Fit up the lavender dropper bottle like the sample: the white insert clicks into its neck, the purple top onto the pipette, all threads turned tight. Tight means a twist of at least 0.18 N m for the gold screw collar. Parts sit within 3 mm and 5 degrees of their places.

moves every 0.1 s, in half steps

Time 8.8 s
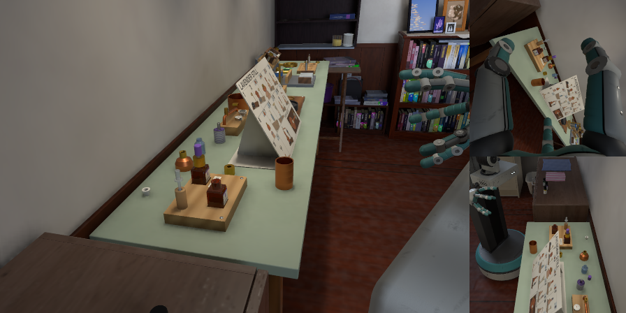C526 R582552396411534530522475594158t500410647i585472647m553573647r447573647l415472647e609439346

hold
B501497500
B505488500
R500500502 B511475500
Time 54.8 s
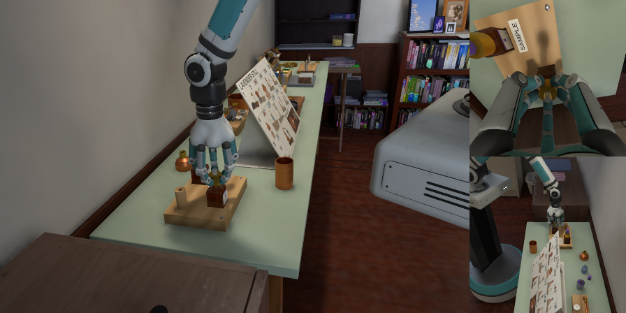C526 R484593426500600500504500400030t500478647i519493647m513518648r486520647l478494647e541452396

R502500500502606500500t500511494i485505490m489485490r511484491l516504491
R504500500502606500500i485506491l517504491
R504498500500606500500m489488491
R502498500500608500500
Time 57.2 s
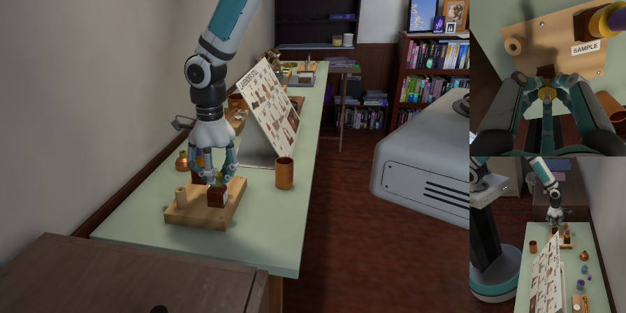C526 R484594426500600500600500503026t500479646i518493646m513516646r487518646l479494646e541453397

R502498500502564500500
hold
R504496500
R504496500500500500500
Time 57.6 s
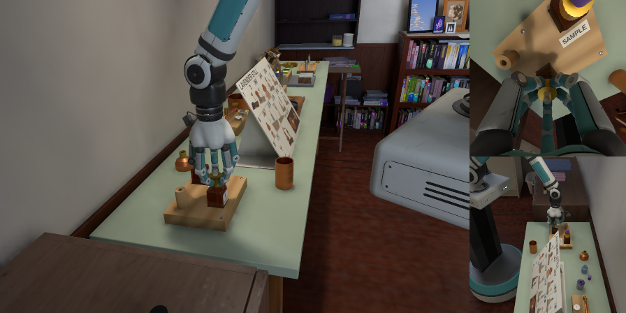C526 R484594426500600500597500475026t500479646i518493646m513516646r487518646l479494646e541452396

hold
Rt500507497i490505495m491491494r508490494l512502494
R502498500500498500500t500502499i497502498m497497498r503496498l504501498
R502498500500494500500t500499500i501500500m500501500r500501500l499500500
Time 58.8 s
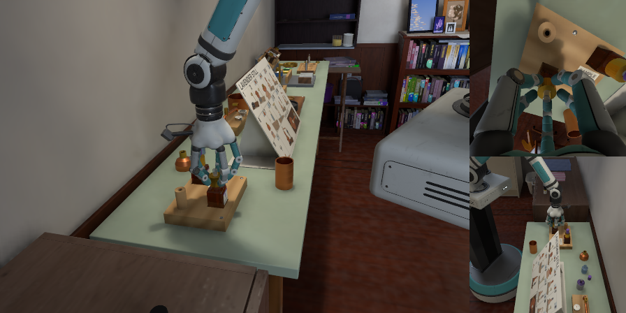C526 R484594426501600500564500576036t500474646i524491646m516520647r484521646l474492646e541452396

R502498500500396502500i502500501m501502500
R502498500500394500500
R502498500500394500500i501500500
R502498500498396500500
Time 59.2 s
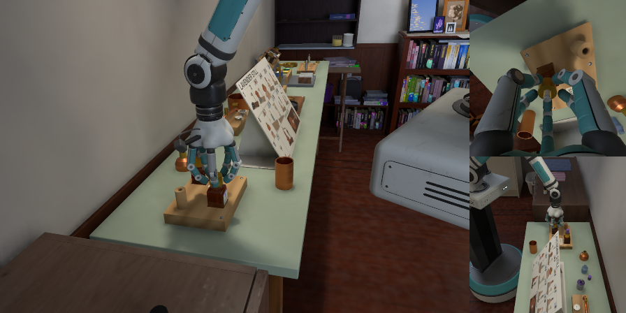C526 R484594426500600500492500600038t500473646i525491646m516522647r484522647l474492647e541452396

R502498500498396500500i501500500l500499500
R502498500500396500500
R504498500500396500500
R504498500500394500500
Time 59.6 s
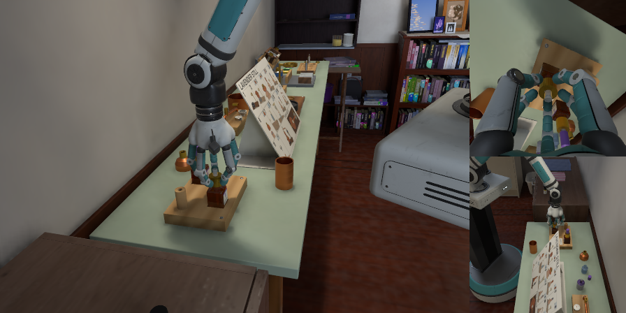C526 R484594426500600500425500566038t500473646i526491646m516522647r484522647l474491647e541452396

R502498502498394500500
R502498500498396500500
R502498500500396500500
R502498500500396502500
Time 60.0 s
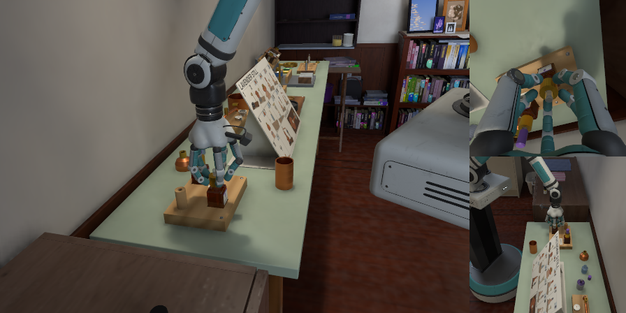C526 R484594426500600500400500494038t500473646i526491646m516522647r484522647l474491647e541452396

R502498500500396502500
R504498500500394500500
R504498500500394500500
R502498500498396500500
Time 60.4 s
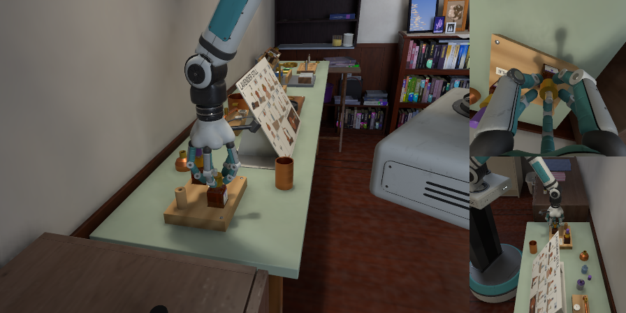C526 R484594426500600500433500426038t500473646i526491646m516522647r484522647l474491647e541452396

R502498500500396500500
R502498500500396500500
R502498500500396500500
R502498500500394500500
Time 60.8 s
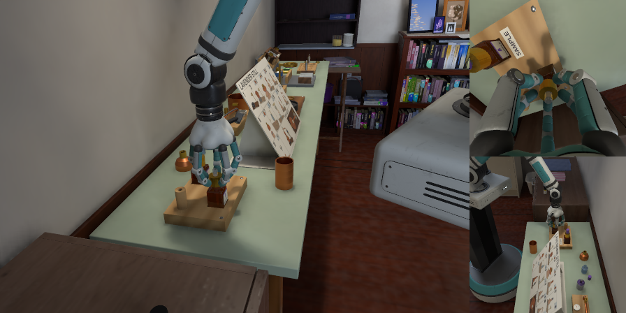C526 R484594426500600500504500400038t500473646i526491646m516522647r484522647l474491647e541452396

R504498500500394500500
R504498500498402500500
R502498500498440500500
R502498500500478500500
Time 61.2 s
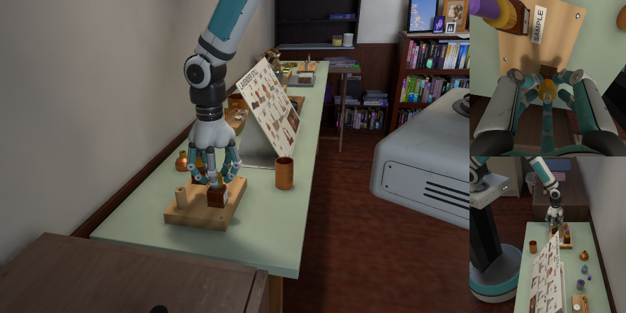C526 R484594426501600500557499418038t500473646i526491646m516522647r484522647l474491647e541453396

hold
hold
R502498500500502502500t500501500i499501500m499499500r502498500l502501500
R502498500500504502500t500504500i496502500m497496500r503496500l505502500
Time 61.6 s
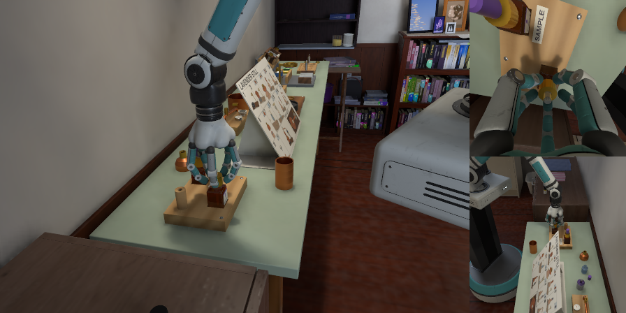C526 R484594426500600500557500418037t500474646i525492646m516521647r485521647l475492647e541452396

R504498500500508500500r504495500
R504498500500520500500t500504500i495501500m497496500r504495500l505502500
R502498500500552500500t500504500i495501500m497496500r501499499l501500500
R502498500500586500500t500502500i495501500m497496500
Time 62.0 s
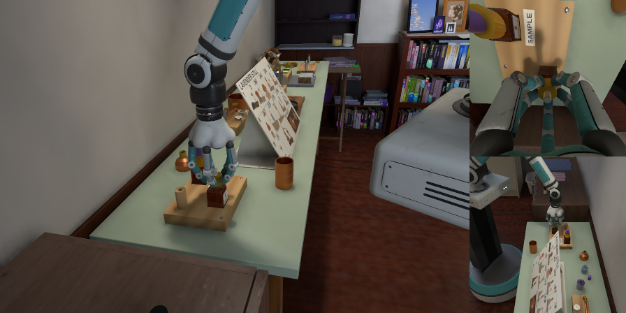C526 R484594426500600500532500405029t500478647i521493647m513517647r487519647l478493647e541452396

R502500500500602500500t500502499i497501498m497498498r503494497l505502498
R502500502500606500500t500506496i492503495m494493494r507488494l512504494
R502498502502606500500t500510495i486505492m490488491r511483491l518506491
R502498500502606500500t500511494i485506491m489487491r511483490l518506490
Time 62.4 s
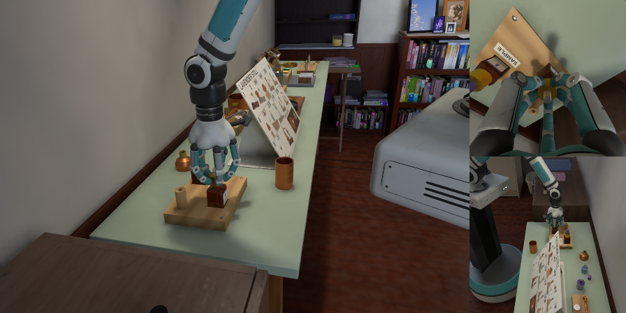C526 R484594426500600500456500410026t500478646i520493646m513516646r489518646l480493647e541453396

R504498500500606500500r509484491l517506491
R504498500500606500500
R502498500500608500500m490488492
R502498500500608500500i485505492
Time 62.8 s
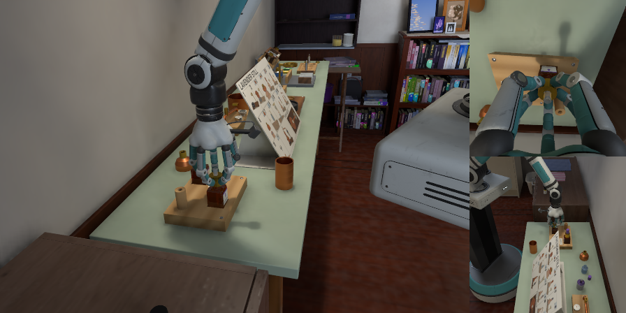C526 R484594426500600500405500468026t500479646i520493646m513516646r489517646l480493647e541453396

R502498500500606500500
R504498500502606500500
R504498500502606500500
R502498500500606500500
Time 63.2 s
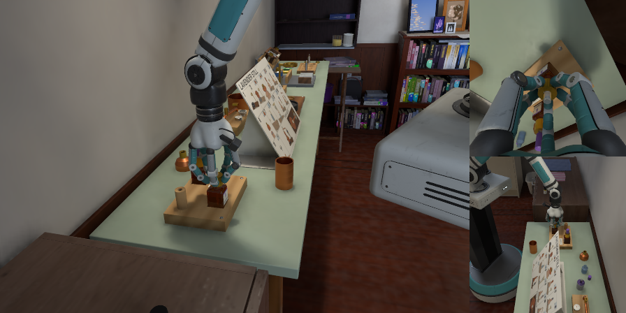C526 R484594426500600500410500544026t500479646i520493646m513516646r489518647l480493647e541453396

R502498502500606500500
R502498502500606500500
R502498500500606500500
R502498500502606500500
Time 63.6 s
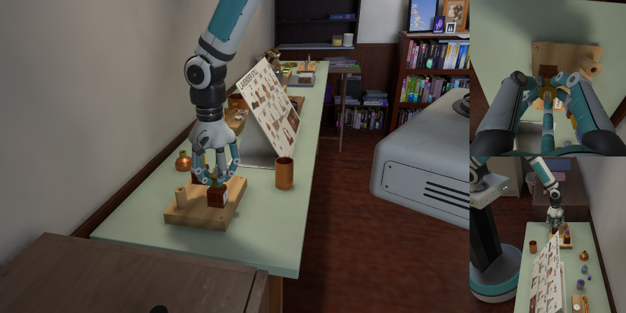C526 R484594426500600500468500595026t500479646i520493646m513516646r489518647l480493647e541453397

R504498500502606500500
R504498500502606500500
R502498500500606500500
R502498500500606500500r508483491l517507491
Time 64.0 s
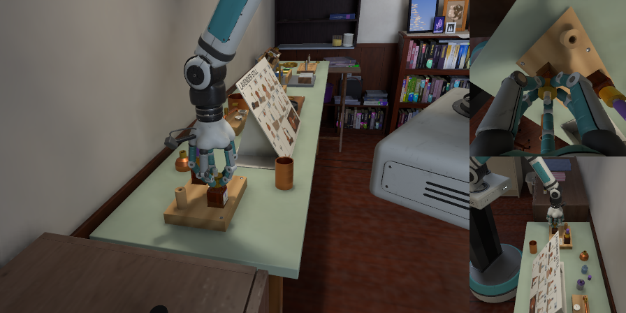C526 R484595426501600500544500590026t500479646i520493646m513516646r489518647l480493647e541453397

R502498502502606500500
R504498502502606500500
R502498500502606500500
R502498500502608500500
